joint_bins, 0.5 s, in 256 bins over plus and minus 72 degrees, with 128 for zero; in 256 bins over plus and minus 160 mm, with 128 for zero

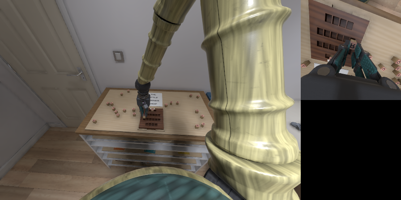R joints 149 3 9 126 -17 -25 47, 586 -171 88, 0 0 -100, 43 90 0, 16. Torso joints 624. Head -22 41. Camera 128 -32 620, 70 -28 -66, -37 -93 0

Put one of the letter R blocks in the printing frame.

124 127 127 128 128 133 128 0 128 128 128
